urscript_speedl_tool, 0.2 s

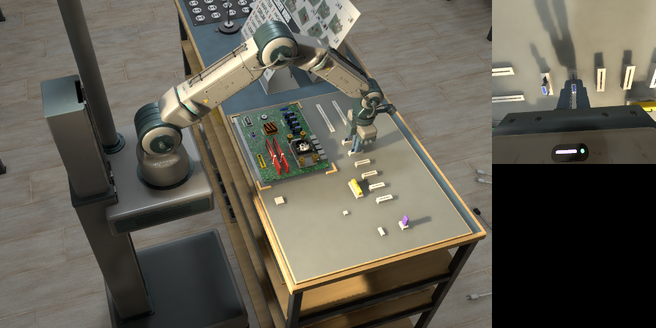R 347 1214 1138, 0 100 0, 30 0 -95, 7. Base. Camera 1257, 0 75 66, 100 1 0

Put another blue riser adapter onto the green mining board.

speedl(in_tool([0.001, 0.000, -0.105, 0.00, 0.00, 0.00]), a=5)
rq_move(255)
set_base([0.000, 0.000, 0.00])
